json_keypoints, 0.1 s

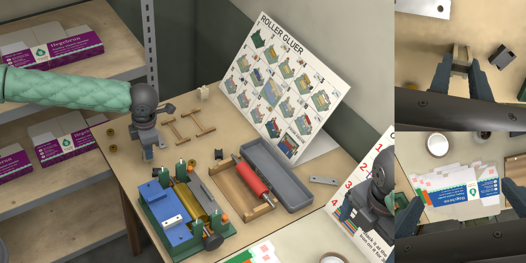R 752 2 303, 0 0 -100, 0 -100 0, 110. L 564 623 39, 0 0 -100, -16 -99 0, 24. Base. Camera 226 -247 1103, 35 59 -73, 87 -49 1
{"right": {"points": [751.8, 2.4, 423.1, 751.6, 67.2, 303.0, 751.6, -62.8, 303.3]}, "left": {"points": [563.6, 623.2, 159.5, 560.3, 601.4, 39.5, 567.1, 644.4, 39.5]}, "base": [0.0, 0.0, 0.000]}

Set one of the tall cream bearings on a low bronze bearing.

{"left": {"points": [563.7, 621.5, 173.4, 562.4, 611.6, 53.4, 565.5, 631.3, 53.4]}}
